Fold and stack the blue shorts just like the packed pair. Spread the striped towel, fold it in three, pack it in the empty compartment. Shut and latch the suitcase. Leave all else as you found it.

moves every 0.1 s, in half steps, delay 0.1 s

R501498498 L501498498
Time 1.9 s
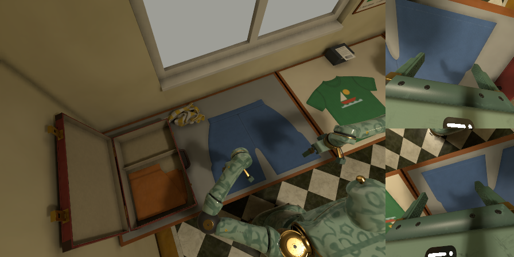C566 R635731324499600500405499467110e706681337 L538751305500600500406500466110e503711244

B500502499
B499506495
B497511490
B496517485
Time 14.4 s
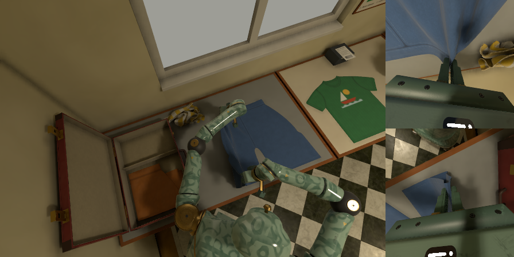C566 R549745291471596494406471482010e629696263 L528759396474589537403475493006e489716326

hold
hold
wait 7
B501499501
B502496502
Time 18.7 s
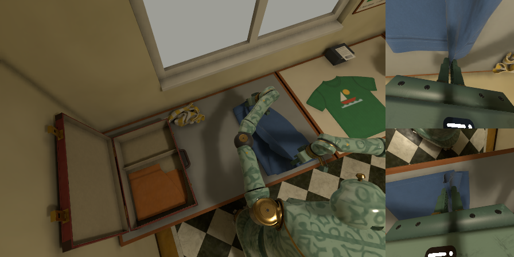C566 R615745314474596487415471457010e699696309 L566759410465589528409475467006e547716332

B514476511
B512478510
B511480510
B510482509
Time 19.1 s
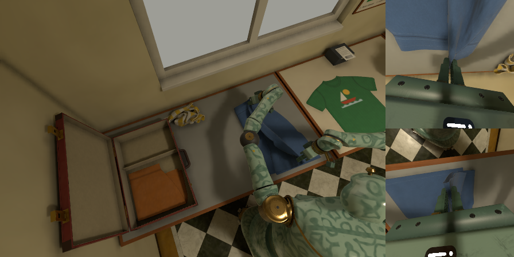C566 R622745319474596486416471454010e707696316 L570759412464589527410475464006e555716334

B510484508
B508486506
B507488505
B505490505
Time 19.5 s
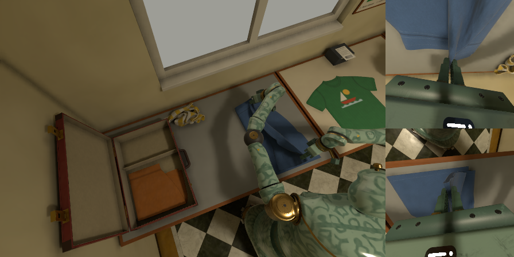C566 R627745322475596485417471452010e712696321 L573759414464589526411475462006e559716336

B504492504
B503495503
B502497501
hold
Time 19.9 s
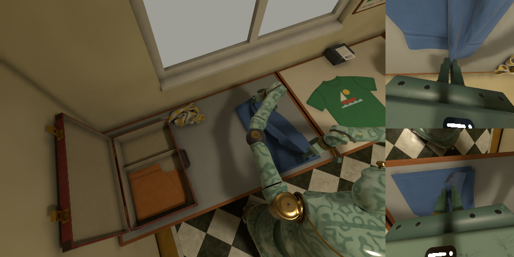C566 R630745323475596485418471451010e714696324 L574759415463589526411475461006e561716336

hold
hold
hold
hold
R504502498498502502500 L502498498500500504500
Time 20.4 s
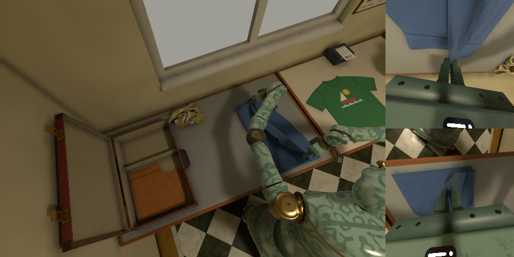C566 R630745323475596485418471451010e715696324 L574759415463589526411475461006e562716336

R508504500496504506500 L504500498500502506500
R514508501493504510500 L506502500499502510500
R518512501493506514500 L508504500499504514500
R522514503491508515500 L510504501499504516500
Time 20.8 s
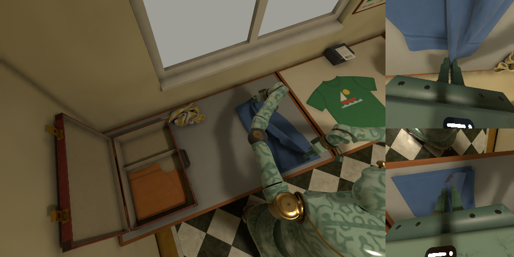C566 R632747323470594483418465454010e718699324 L575760415459587526412470462006e564716337

R522516503489510515500 L510506501499504518500
R522518503489510517500 L510508501499504518500
R522520503489508517500 L508508500497504518500
R522520503489508517500 L508506499497504518500
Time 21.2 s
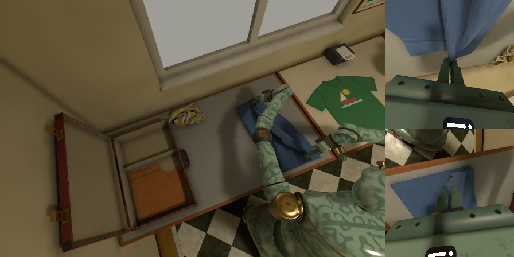C566 R636751325457588478420452463010e728707322 L577762415449582526416459465006e569717338

R520520503489508515500 L508506499499504518500
R518520501489510515500 L508508500499504518500
R518520501489510517500 L508508500499504518500
R520522503489508517500 L510508501499504518500
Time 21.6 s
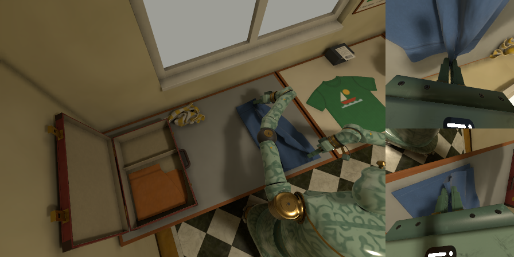C566 R641755325445580475425440473010e737717318 L579763415439575526421447469006e576719338

R520524503489508517500 L508508500497504518500
R518524503487508517500 L506510500497502518500
R516524501487508517500 L508512499497502516500
R516526501489508517500 L508512499497504516500
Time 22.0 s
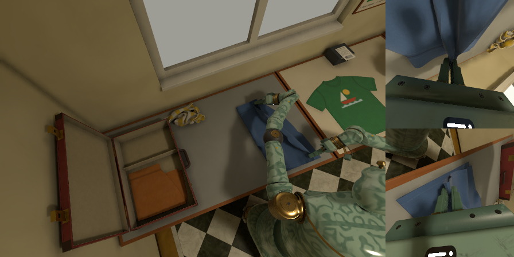C566 R645761326434570471432429483010e745726312 L581766416431567526428437472006e584721338

R516526501489506515500 L508512500497504516500
R514526503489506515500 L506510500497502516500
R512524501489506513500 L506510498497502514500
R510518501491506511500 L504508498497502512500e567512482
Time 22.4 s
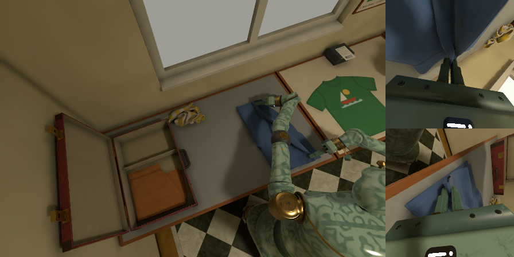C566 R648767327425559470441420492009e749735306 L582769416424560525435428475006e594724337

R506512498496504508500 L502502498500502508500e573512481
R504506498 Le547506487
hold
hold
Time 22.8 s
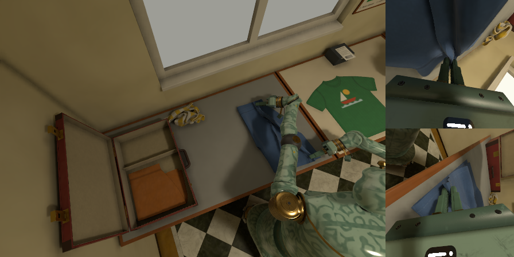C566 R649769327422554470444417496008e751738302 L583769415422556526438425476006e606726333

L500500500500500502500
Le500500502
hold
hold
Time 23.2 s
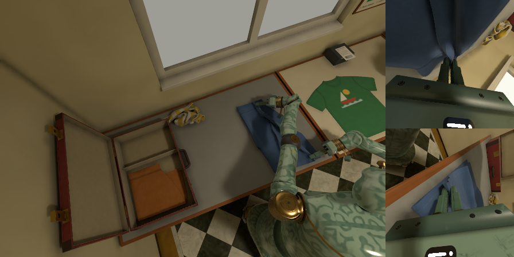C566 R649769327422554470444417496008e751738302 L583769415421556526439425476006e606726333

hold
hold
hold
R508494502498500500524 L500498500500500500526
R514488505
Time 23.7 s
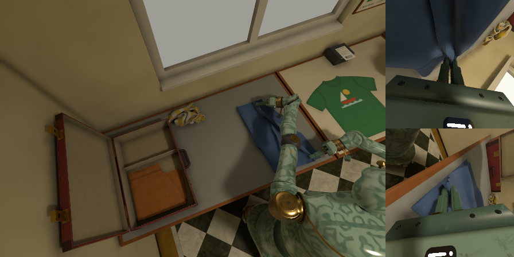C566 R649769327422554470444417496008e751739303 L583769416421556526439425476006e606726333

R512490503
hold
hold
hold
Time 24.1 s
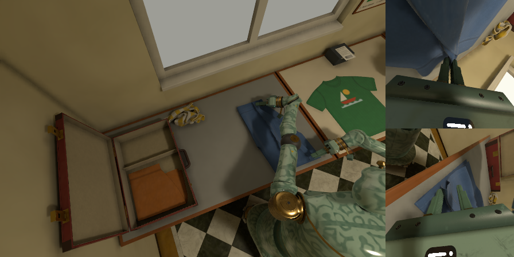C566 R651768328422554470444417497032e752738302 L583769416421556526439425476014e606726333

hold
hold
hold
hold
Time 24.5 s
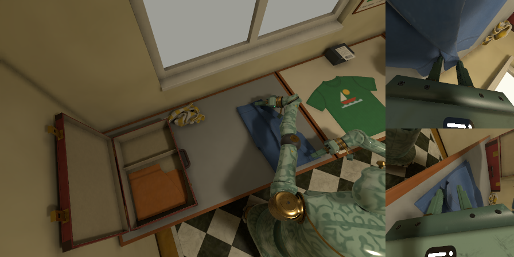C566 R651768328422554469444417497032e752738302 L583769416421556526439425476032e606726333

R504498500502500498513 L506500500500502496513e457496513
R510496503504502496500 L512496501505504490500e418492523
R516494507504504492500 L514492501507508486500e411490520
R520492507505504490500 L520490501509510483500e423490515
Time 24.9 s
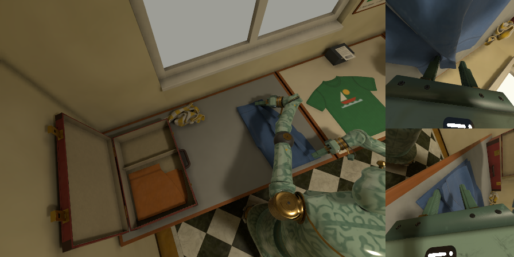C566 R652767328422556471442418496045e753737302 L585769416424559528435428476045e598725336

R521492509505504488500 L524490501509512479500
R521490509505506486500 L524490501509512477500
R518488507507506486500 L520488499510512475500
R516488505507506486500 L518486497510512475500
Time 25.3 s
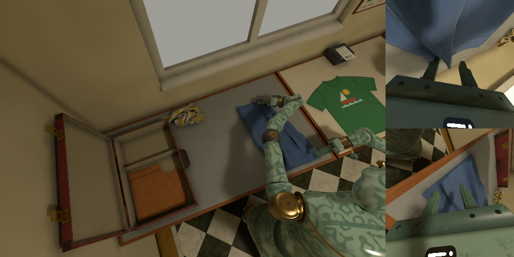C566 R657765331427564476435424496045e755732301 L590767416437567539423440478045e582723338

R510488505507504484500 L514484495505510476500
R506488504509500481500 L511484491503506476500
R502488502509496477500 L507486488499500478500
R500486502512494475500 L505484488497498478500
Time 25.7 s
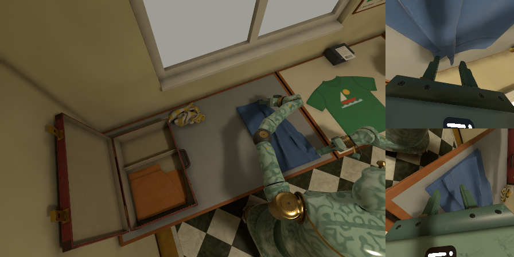C566 R659763332435574481426433492045e755727303 L593764415452575545412456480045e571721338

R498486504512492475500 L505484486495496478500
R496484506512492475500 L503482484495496478500
R494484506510492473500 L501482484495496480500
R490484505512492473500 L499480484493496480500
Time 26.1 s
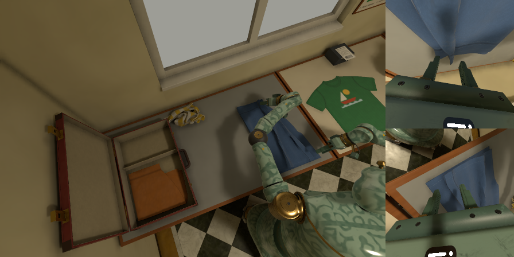C566 R658760333451586485416449483045e750718309 L594761412464583542407470479045e565720337

R486482507512494475500 L497480484493494478500
R484480507512494475500 L495478482495494478500
R482480507512492473500 L493478480495496478500
R478480507512492473500 L491476479495496478500
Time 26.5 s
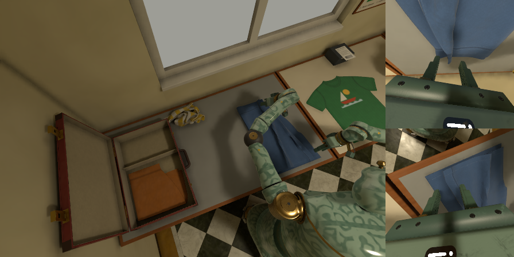C566 R655756335469595490409468476045e741708315 L593757409476590537404484476045e559718336

R476480504509494477500 L489478479495496480500
R476482504509494479500 L489480481495496484500
R480484503507494484500 L491484485497498486500
R484488503505496488500 L493486488499498490500
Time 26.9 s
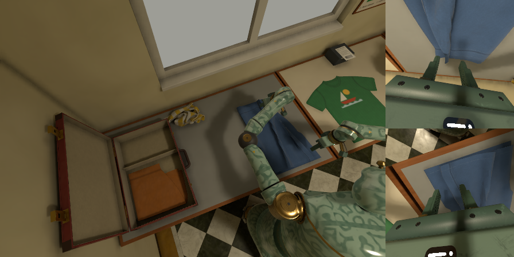C566 R650753336486599496406486469045e728698320 L591753405488593534404497474045e552717333

hold
R498496500502500498500
hold
hold
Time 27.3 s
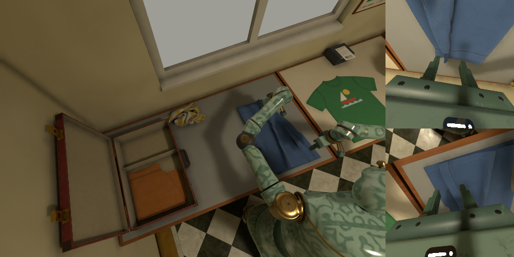C566 R649751336490599497406490468045e724695321 L590752404491594534404500473045e549716332

hold
R500500498
R498504496500500500495 L500500502500500502497
R496510494500498498500 L501502510500498506500
R497516490502498496500 L503506520501496510500
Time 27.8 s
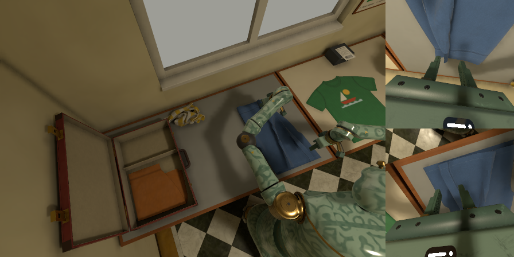C566 R648752336491600497406490468040e724695322 L590752404490594533404499473042e550716332

R495524486502498496500 L504512528503496514500
R493532484502496494500 L502518530505496518500
R493536486502496492500 L500522532507494522500
R495538486502496492500 L496526532506492524500
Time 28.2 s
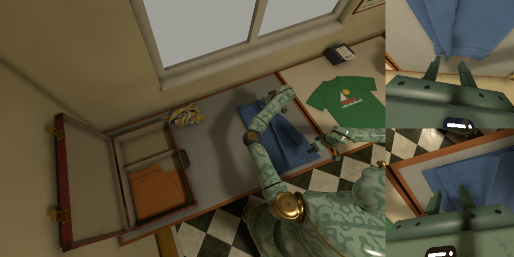C566 R647758333495600499406495466040e721697323 L591755411478591535405489470042e557716335

R497540488502496492500 L494528528506492524500
R497540490502498494500 L495532524505496518500
R497540492 L493536520503498510500
R497538492 L491540515
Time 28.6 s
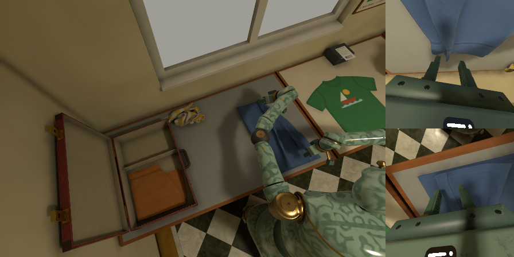C566 R646767331500600500407500464040e717700324 L589762417463586536409476465042e568718337

R498534494 L491540511
R498528496 L494534508
R500522498 L494526504
R500514498 L496516500
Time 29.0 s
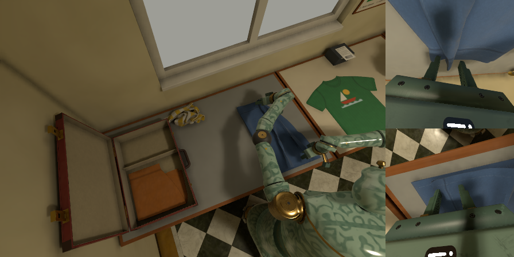C566 R646774330500600500407500464040e716704325 L588770419462585536410475465042e571722337

hold
L500500498
hold
hold
hold
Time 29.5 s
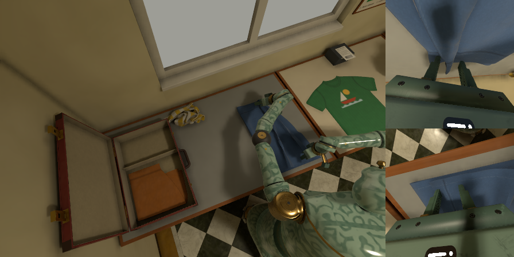C566 R646775330500600500407500464040e716705325 L587771419462585537410475465042e570723337

R500502498500498500490 L500498500500500500460
R500504498500498500490 L500498500500500500460
R500502498500500500490 L500498500500500500460
R500502498498500500490
R500504500498500500490
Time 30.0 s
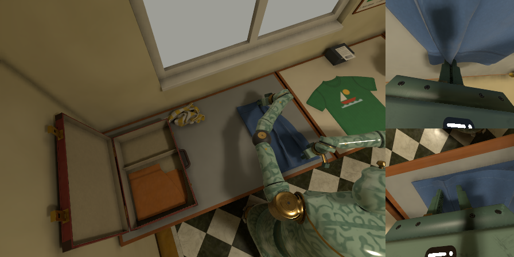C566 R646775330500600500407500464030e716705325 L587771419462585537410475465003e571723337

R500504500500500500490
R500502498500500500490
R500502498500500500494
R500504498500500500494
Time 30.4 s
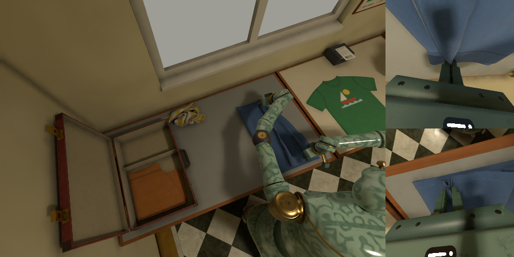C566 R646775330500600500407500463011e716705325 L587771419462585537410475465003e571723337

hold
hold
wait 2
R502498500498500504500 L500498498500500502500
R504494500498502508500 L502496500500500504500
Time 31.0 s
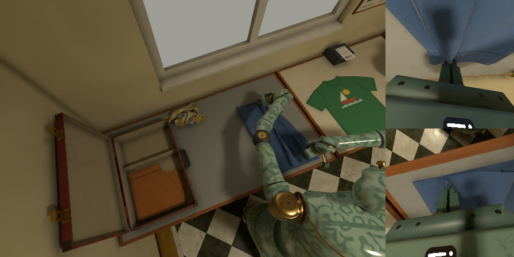C566 R646775330500600500407500464003e716705325 L587771419462585537410475465003e571723337

R506490500495502512500 L504494500500502506500
R508484500493502516500 L504492500500502508500
R512480503491504519500 L506492500499502512500
R514480503491504521500 L508494500499500512500
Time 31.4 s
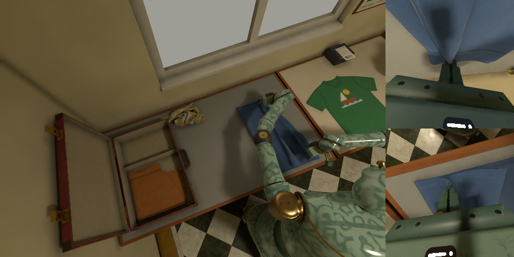C566 R647773331492600497407491465003e722707324 L588771419459584536411472466003e573723338

R514484503491502523500 L506494500501500512500
R512488503491502523500 L506494500501502514500
R512492503491504521500 L506496500499502514500
R512494503491504521500 L508498500499502512500
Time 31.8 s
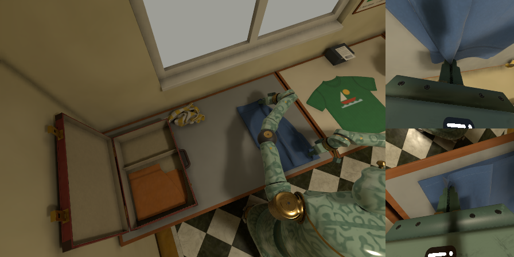C566 R650770332475596490409473468003e733711320 L589770420452580537413463466003e578723338

R512496503489504521500 L506498500499502512500
R514498505489502521500 L506500500499502512500
R514500505491502521500 L506502502499502512500
R514502503491502523500 L506504502499502512500
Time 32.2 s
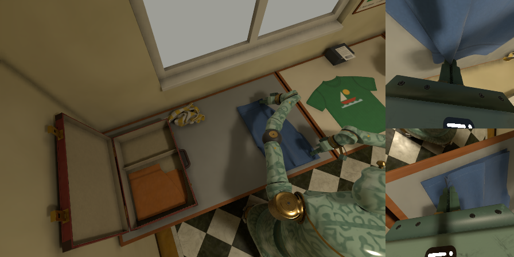C566 R653769333460590484414457473003e741717315 L590770420446575537417455468003e584723338

R514504503489504523500 L506504500499502510500
R512506503489504521500 L506504500499502510500
R512506503491502519500 L506506500499502510500
R512508503491502517500 L506506500499502510500
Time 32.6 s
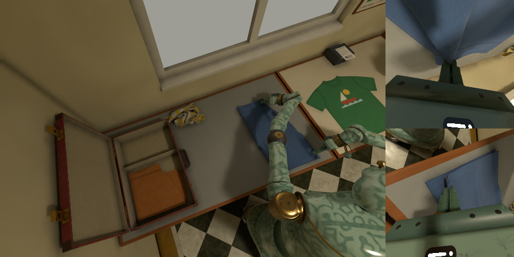C566 R656770334445581479422442479003e748724310 L592771421440571537420449469003e590724337

R510508503493502514500 L504504500500500508500
R506506500495502510500 L502502500500500506500
R502502500498500506500
hold
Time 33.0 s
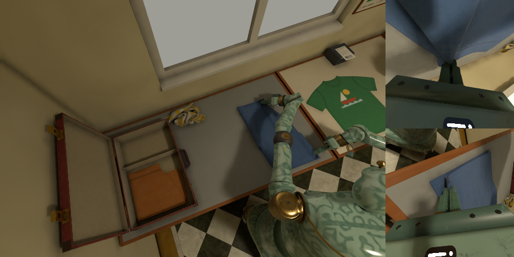C566 R658772334437574475428433483003e751729306 L592772421436568537423444470003e597724336

L500498498
hold
hold
R504496500502502498519 L504496498500500498519
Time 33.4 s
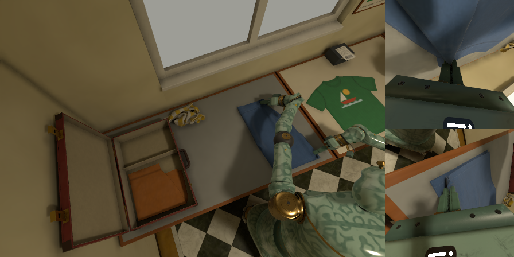C566 R658772334436573475429432483003e751729306 L593772421436568537423444470003e597724336

R508494500504504496500 L508494499502500494500
R514490503504506494500 L512490499504500492500
R516488505506506492500 L516486501505500490500
R520486505509508491500 L520484501505500488500
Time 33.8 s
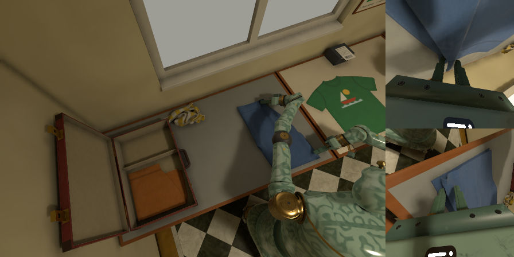C566 R660771335437575478427434484022e752728305 L594771421439569538421447469022e595724336

R522486507509510491500 L522484499505500486500
R520486505507510490500 L518484497505500486500
R518486505507508490500 L516486499505500486500e478486505
R516490505506506492500 L514488501505500490500
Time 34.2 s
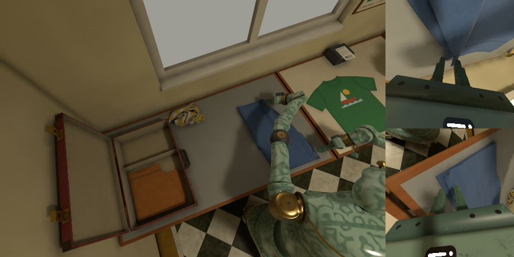C566 R664768336442580487421440485022e755724304 L599768421445573541417456468022e591722337

R512492503504504494500 L510490501504500494500
L506496498502500496500
hold
R500498500
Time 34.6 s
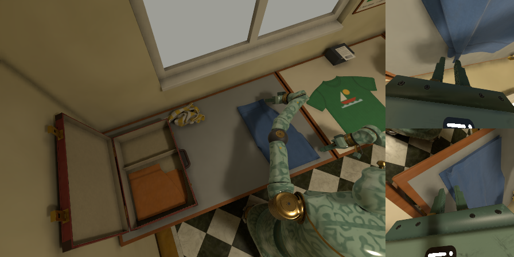C566 R666767337445583491418444486022e756721303 L601767421449575543414461466022e589721338

hold
R500498500500500500540 L500498498500502500540
R496494504500504498540 L498494494498504498540
R493488510500510494540 L495488488494508494540
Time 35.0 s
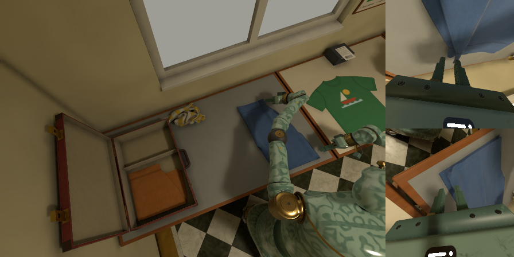C566 R666767337445583491418444486036e756721303 L601767421450575543414461467024e589721338

R491482515499516490540 L491482481493514490540
R489478519499520488500 L488478475491518485538
R487474523497524484500 L486474469489520483500
R484474525497526482500 L486472463487522483500
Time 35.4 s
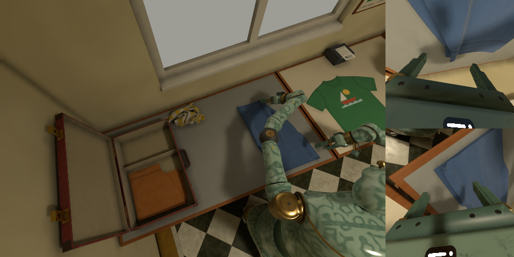C566 R665763341449586496414449495102e754718306 L599763418459580543409466477102e576720338

R484474527499526482500 L486474461485524483500
R484476527499526484500 L486476461485524481500
R484478527497528484500 L488478461485524481500
R484480525497528482500 L489480459485526481500
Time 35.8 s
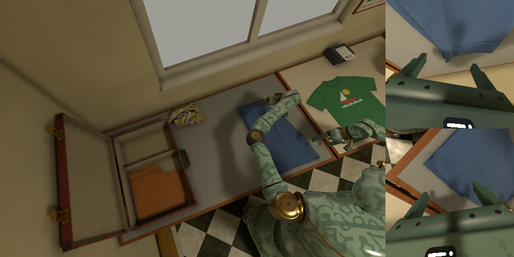C566 R661758346460592502409460513102e747711312 L597758410477588541403477496102e560718336

R485482523499526482500 L491484459487526481500
R485486523499526482500 L491486457487524481500
R485492521499526482500 L493490457485524483500
R485494521497526484500 L493494457485524485500
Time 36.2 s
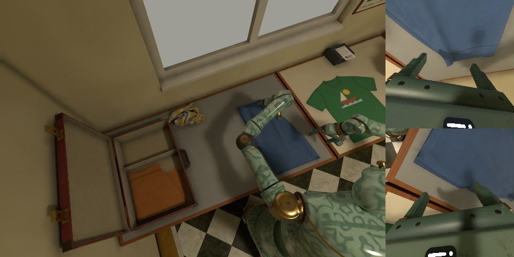C566 R658755352474596507409473532102e737705317 L595755402497594535402491515102e548719331

R483496519495524492500 L489498457484526495500
R479498519492522498500 L487500455484526505500
R479500517490522501500 L487500455485526511500
R479500517490520503500 L487502455485526513500
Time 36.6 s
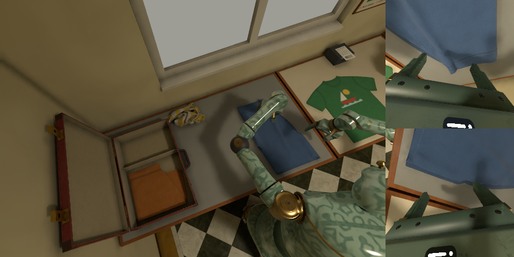C566 R654754357482598507415481549102e729702321 L593754393506597524406498534102e542719328

R477500517490520503500 L487502455485526515500
R477500515490520503500 L487500455485526515500
R477500515492520503500 L487502453483526513500
R477502515492520501500 L487502453483526513500
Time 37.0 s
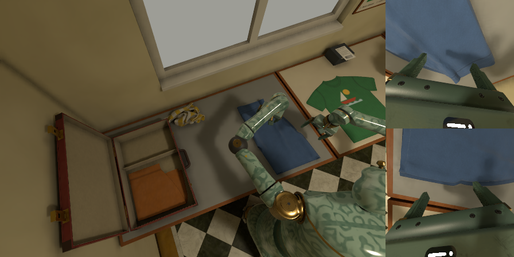C566 R650754360481598501424484563102e722703323 L590755383500599513415493552102e540716327

R477504515490520501500 L489502453485526515500
R475504514490520503500 L489504451485526515500
R475506514490520503500 L489506451485526513500
R475508512490520503500 L489506451485526513500
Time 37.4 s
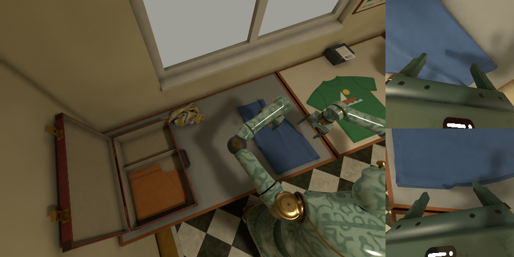C566 R645755364479598497435488575102e716704325 L587755373491600503427492568102e538714326

R475508512492520503500 L489508451483526513500
R475510512492522501500 L491510451483526513500
R475512510490522501500 L491512451485526513500
R473514510490520503500 L491514451485526513500
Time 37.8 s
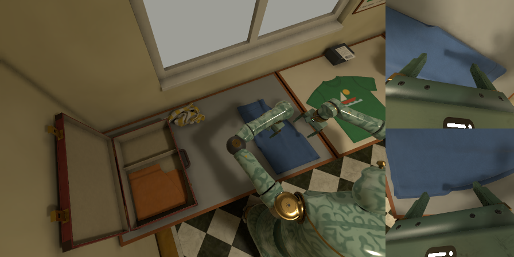C566 R640757367476597494447493585102e709707326 L585757363482598494443494582102e536712325

R475514510492518503500 L493514453487524513500e500482500
R479514509492516501500 L495514458487522511500e502478500
R484512505494512502500 L496510468489516509500e502482500
R488508503498510502500 L497506478494512506500e506488502
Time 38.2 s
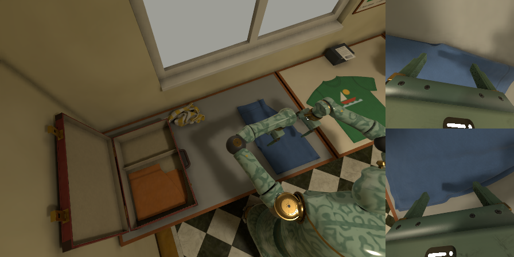C566 R634761369473596489460499591102e703710327 L584761354471595489459498591102e536709325

L499504488496506504500
R498500502500502500500
hold
R500500498 L500498498
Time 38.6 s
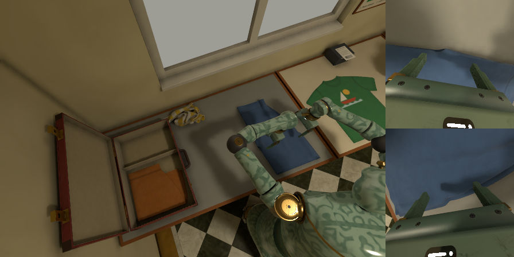C566 R633762370472595489464500593102e701711327 L583762351468594487464500593102e537707325

hold
L500500498
R498504498 L500506498
R496510498 L500512498
